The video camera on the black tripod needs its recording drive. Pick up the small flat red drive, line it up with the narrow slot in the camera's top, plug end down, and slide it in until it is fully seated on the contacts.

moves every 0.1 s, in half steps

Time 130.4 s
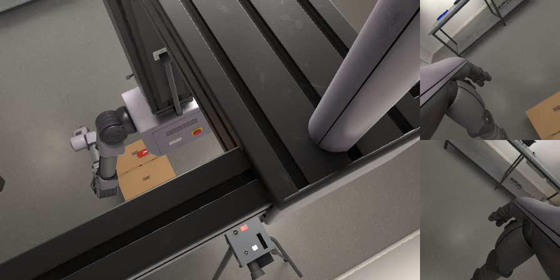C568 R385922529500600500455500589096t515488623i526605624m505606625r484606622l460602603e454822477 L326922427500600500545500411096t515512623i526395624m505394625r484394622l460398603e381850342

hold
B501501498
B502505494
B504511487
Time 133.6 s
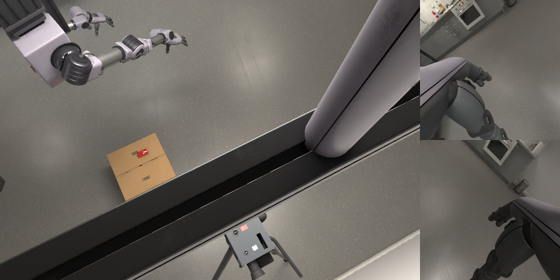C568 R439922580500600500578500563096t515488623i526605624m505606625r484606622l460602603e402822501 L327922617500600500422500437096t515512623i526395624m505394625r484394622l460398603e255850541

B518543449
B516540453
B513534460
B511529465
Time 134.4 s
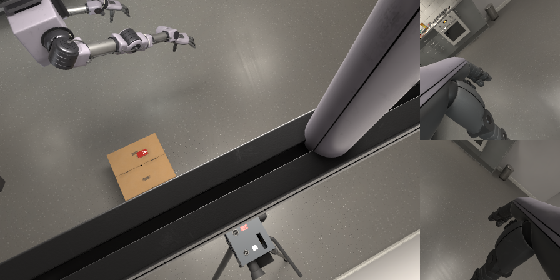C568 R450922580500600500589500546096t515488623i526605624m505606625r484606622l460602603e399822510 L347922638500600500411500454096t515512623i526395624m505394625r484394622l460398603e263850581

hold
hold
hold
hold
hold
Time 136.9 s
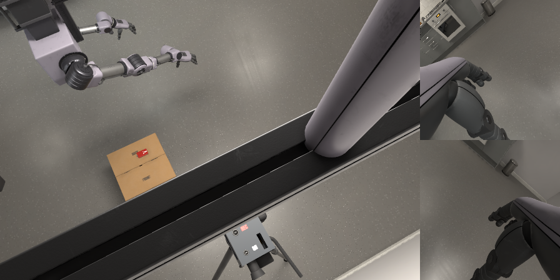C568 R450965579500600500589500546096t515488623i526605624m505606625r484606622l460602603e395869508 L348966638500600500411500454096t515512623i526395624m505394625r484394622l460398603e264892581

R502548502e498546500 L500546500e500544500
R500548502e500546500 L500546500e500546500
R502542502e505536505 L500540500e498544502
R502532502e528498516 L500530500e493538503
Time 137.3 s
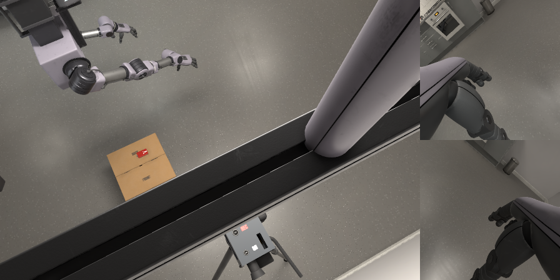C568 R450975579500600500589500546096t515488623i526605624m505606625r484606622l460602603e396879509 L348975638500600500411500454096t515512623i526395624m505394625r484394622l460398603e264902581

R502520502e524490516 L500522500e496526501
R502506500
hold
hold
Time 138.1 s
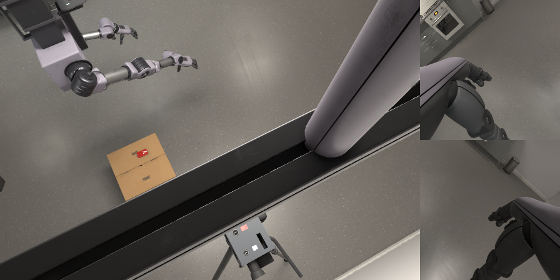C568 R450978579500600500589500546096t515488623i526605624m505606625r484606622l460602603e398878510 L347977638500600500411500454096t515512623i526395624m505394625r484394622l460398603e263905582

R500512500e502510500 L500514500e500514500
R500524500e502522500 L500524500e500524500
R500534500e500532500 L500534500e500534500
R500544500e494550497 L500542500e500542500
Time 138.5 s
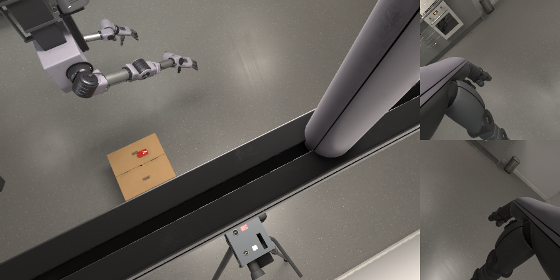C568 R450982579500600500589500546096t515488623i526605624m505606625r484606622l460602603e398882511 L348982638500600500411500454096t515512623i526395624m505394625r484394622l460398603e263910582

R500550500e478580487 L500550500e502546498
R500556500e476582484 L500556500e507548497
R498554500e487564492 L498554500e504548499
R502550502e496550497 L500550500e502546498
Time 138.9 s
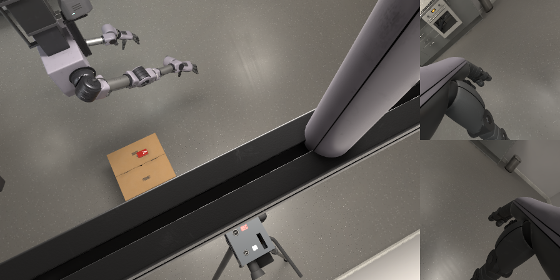C568 R450993579500600500589500546096t515488623i526605624m505606625r484606622l460602603e395897508 L347994638500600500411500454096t515512623i526395624m505394625r484394622l460398603e264920581

R504548503e500546500 L500544500e500544500
R502546502e500544500 L500544500e500544500
R502552500e500548498 L500548500e502546498
R502550502e498546500 L500546500e502546498
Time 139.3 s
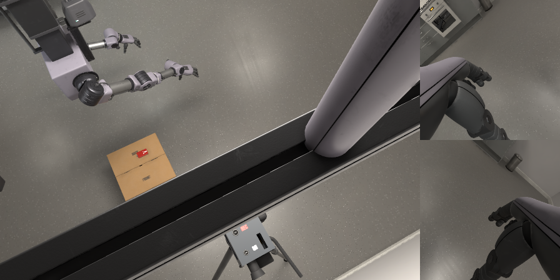C568 R450999579500600500589500546096t515488623i526605624m505606625r484606622l460602603e395907508 L348999638500600500411500454096t515512623i526395624m505394625r484394622l460398603e264930581

R502548502e500546500 L500546500e500544500
R502546502e500546500 L500546500e500546500
R502548502e500546500 L500548500e500546498
R502546502e500546500 L500546500e500544500
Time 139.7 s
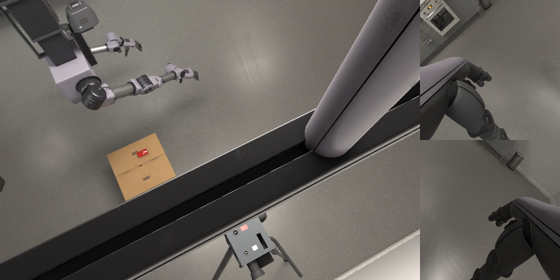C568 R450999579500600500589500546096t515488623i526605624m505606625r484606622l460602603e395917508 L348999638500600500411500454096t515512623i526395624m505394625r484394622l460398603e264940581

R500548502e500546500 L500546500e500546500
R500550502e498546500 L500546500e500546500
R502550500e498548498 L500548500e500546498
R502550500e500548498 L500548500e500546498
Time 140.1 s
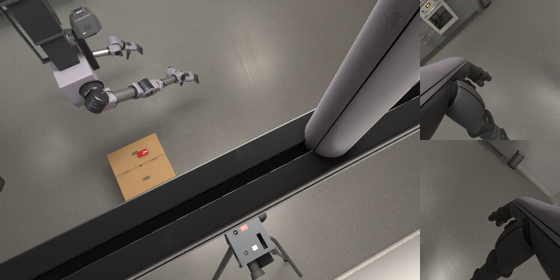C568 R450999579500600500589500546096t515488623i526605624m505606625r484606622l460602603e395927508 L348999638500600500411500454096t515512623i526395624m505394625r484394622l460398603e264950581

R502546500e500544500 L500544498e500544500
R502540502e509530507 L500538500e496542501
R500532502e526498518 L500530500e493536503
R502518502e520492513 L500520502e495524503
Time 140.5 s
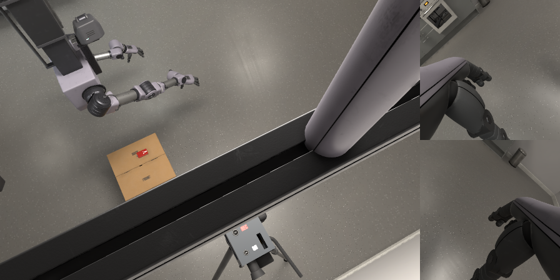C568 R450999579500600500589500546096t515488623i526605624m505606625r484606622l460602603e398933510 L347999638500600500411500454096t515512623i526395624m505394625r484394622l460398603e263959582

R502506502e507498505
hold
hold
hold
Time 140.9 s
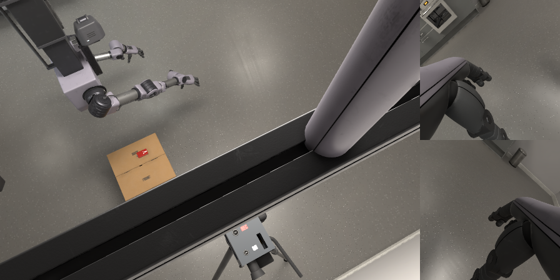C568 R450999579500600500589500546096t515488623i526605624m505606625r484606622l460602603e399932511 L347999638500600500411500454096t515512623i526395624m505394625r484394622l460398603e263960582

hold
hold
R502504498500500498500
R505510493503498494500
R510518485503498490500
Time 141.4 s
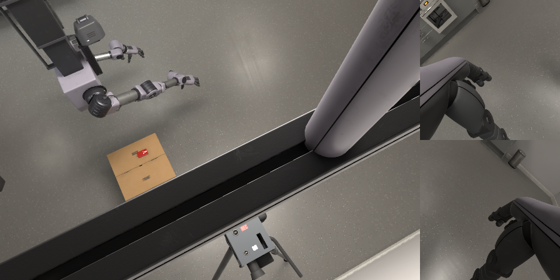C568 R451999579502600501588498547096t515488623i526605624m505606625r484606622l460602603e398934510 L347999638500600500411500454096t515512623i526395624m505394625r484394622l460398603e263960582

R517524478506496485500
R519536468507492479500e477550468
R516542462508488475500
R509546451508484471500
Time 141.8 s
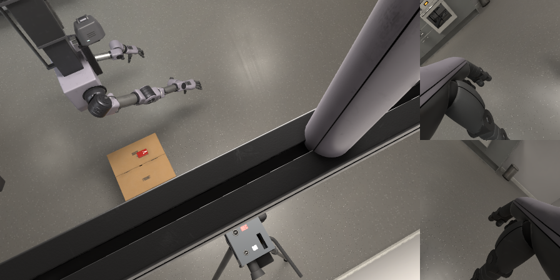C568 R455999573515599506584484551096t515488623i526605624m505606625r484606622l460602603e394942504 L348999638500600500411500454096t515512623i526395624m505394625r484394622l460398603e263960582

R503548442511480469500
R488552431509474467500
R471550423507466469500
R448552413505460470500
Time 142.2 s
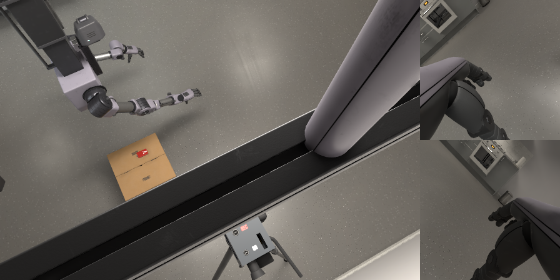C568 R454999560535592517567463564096t515488623i526605624m505606625r484606622l460602603e383957491 L348999638500600500411500454096t515512623i526395624m505394625r484394622l460398603e263960582

R426552402500454474500
R401552394495448479500
R379550389492444489500
R364546382487442494500
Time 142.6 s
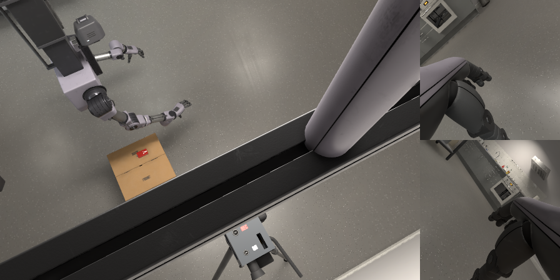C568 R434999539540587529533457584096t515488623i526605624m505606625r484606622l460602603e364969472 L347999638500600500411500454096t515512623i526395624m505394625r484394622l460398603e263960582

R354542371480440499500
R347536361477440507500
R346528357472444512500
R356518359470448514500
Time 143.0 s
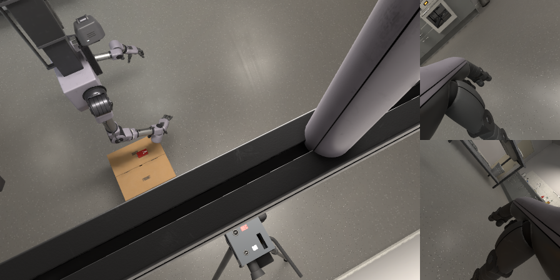C568 R402999510524593528494473596096t515488623i526605624m505606625r484606622l460602603e343971452 L347999638500600500411500454096t515512623i526395624m505394625r484394622l460398603e263960582

R369508367469452516500 L500500500
R385500375471460516500
R402492386473466516500
R420488401476472514500
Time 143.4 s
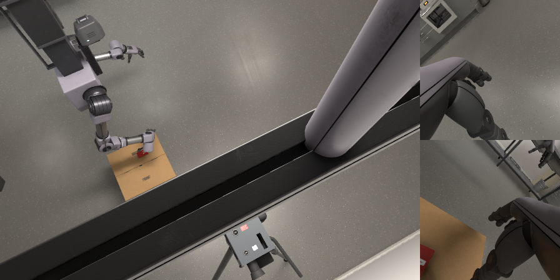C568 R376999483507599512466491594096t515488623i526605624m505606625r484606622l460602603e329966438 L347999638500600500411500454096t515512623i526395624m505394625r484394622l460398603e263960582

R441488422478478511500
R460488445485484508500
R478492470491492505500
R492498489495498503500
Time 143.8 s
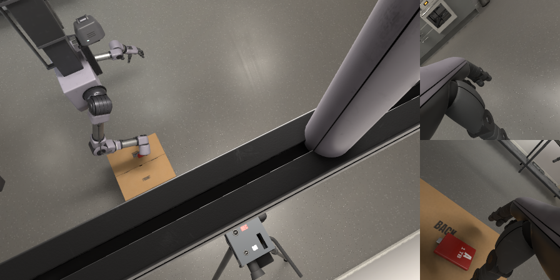C568 R366999469501600501455500590096t515488623i526605624m505606625r484606622l460602603e323963432 L347999638500600500411500454096t515512623i526395624m505394625r484394622l460398603e263960582

hold
hold
hold
R502520500t500501500i500499500m500499500r500499500l500499501
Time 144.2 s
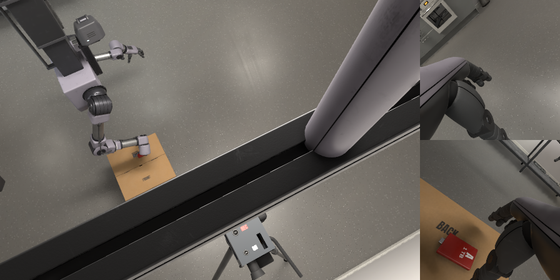C568 R366999469500600500456500590096t515488623i526605624m505606625r484606622l460602603e324963432 L347999638500600500411500454096t515512623i526395624m505394625r484394622l460398603e263960582

R504542503t500504501i500496501m500495500r500495500l501497502
R505556505t500508501i499493501m500492500r501492500l501494503
R505560505t500510501i499490501m500490500r501490500l502493504
R502554502t500511500i499489500m500489500r501490500l502492504
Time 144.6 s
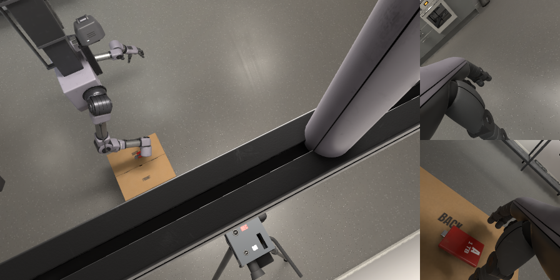C568 R367999470500600500456500590087t515496624i525598626m505599625r485598622l462596606e331967438 L348999638500600500411500454096t515512623i526395624m505394625r484394622l460398603e263960582

R500544498t500511500i499490500m500489500r501489500l502492503
R500532498t500504500i500499500m500498500r500495500
R500524500t500513500i500494500m500496500r500495500l501496501
R500520500t500503500i500499500m500499500r500499500l500500499
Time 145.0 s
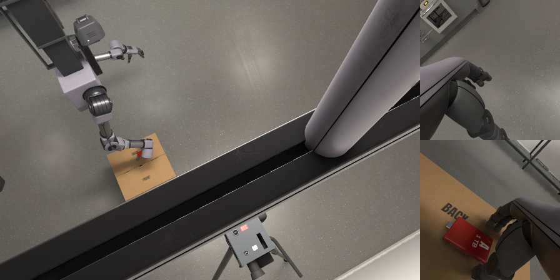C568 R366999470500600500456500590069t515506624i524590626m505591625r485589622l464586610e338969442 L347999638500600500411500454096t515512623i526395624m505394625r484394622l460398603e263960582

R500516500t500503500i500497500m500495500r500496500l500499499
R500510500t500503500i500499500m500499500l500501499
Rt501517499i499491500m500495500
Rt501526496i499487499m500493499
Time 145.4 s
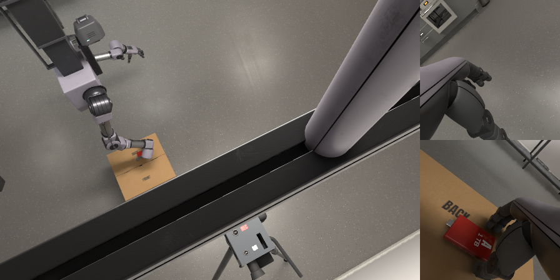C568 R367999470500600500456500590062t515510624i524586626m505588625r486585622l465581611e340969443 L347999638500600500411500454096t515512623i526395624m505394625r484394622l460398603e263960582

Rt501524496l499504498
Rt501522495i499486498m500491499r501494500l500498498
Rt503529490i498480497m500488498r501492500l501496498
R500504498t503534487i498477496m500487498
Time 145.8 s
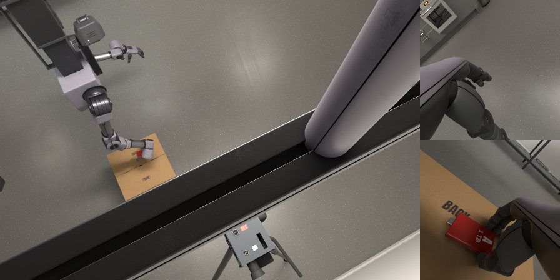C568 R367999470499600500456499590043t515524623i524582625m505583625r486580622l465579610e340969443 L348999638500600500411500454096t515512623i526395624m505394625r484394622l460398603e263960582

R500496498t504536486i498475495m500485498r500496500l500498499
R500486498i498474495m500484498r500496500l501497500
R498470500m500483497
R498456500t506537485
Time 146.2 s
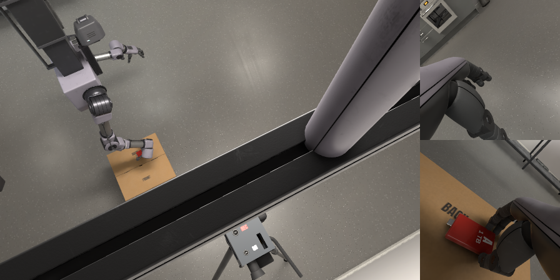C568 R367999470500600500455500590042t514524623i524580625m505582625r487575622l466575609e337969441 L348999638500600500411500454096t515512623i526395624m505394625r484394622l460398603e263960582

R498452500
R500458500
R500476500
R502490500
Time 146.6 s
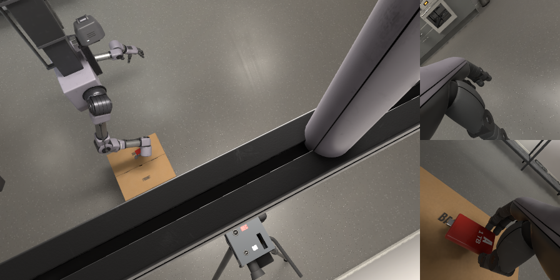C568 R366999470500600500456500590042t514524624i523580625m505582625r487574622l466574609e330966437 L347999638500600500411500454096t515512623i526395624m505394625r484394622l460398603e263960582

hold
hold
R516476500498498498500
R536450501497496493500
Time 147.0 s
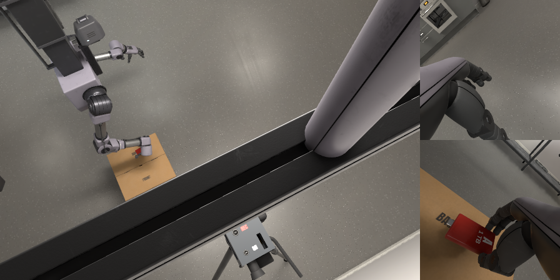C568 R369999470501600499455501589042t514524624i523580625m505582625r487574622l466574609e329966436 L347999638500600500411500454096t515512623i526395624m505394625r484394622l460398603e263960582

R559440501494496489500
R577438502492496485500
R590440504491496482500t507537484
R596446505489496482500
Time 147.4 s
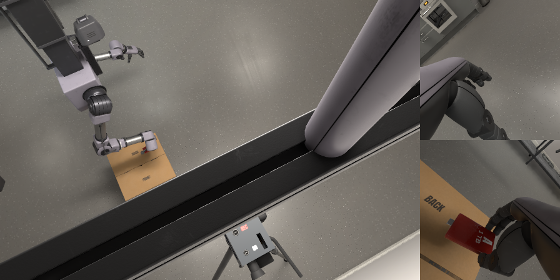C568 R386999470513599493453512587042t515524624i524580625m505582625r487574622l466574609e329965433 L347999638500600500411500454096t515512623i526395624m505394625r484394622l460398603e263960582

R596450505489498480500
R595450502489500478500
R593450500487500478500
R595450500487500478500
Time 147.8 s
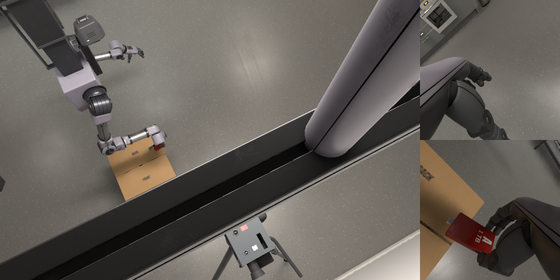C568 R407999470528595485455527585042t516525623i524581625m505582625r487574622l466574609e335967434 L347999638500600500411500454096t515512623i526395624m505394625r484394622l460398603e263960582

R595448502487502478500
R595446502487504478500
R593442500487504478500
R589442499489504480500
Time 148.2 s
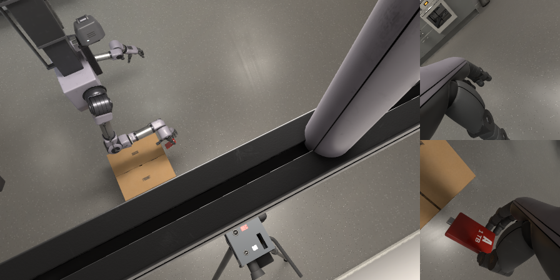C568 R427999470542588476462541583042t516525623i524581625m505582625r487574622l466574609e344968437 L347999638500600500411500454096t515512623i526395624m505394625r484394622l460398603e263960582

R589438499489506478500
R589436499489508476500
R587434499487508476500t505536485
R583432497489510478500
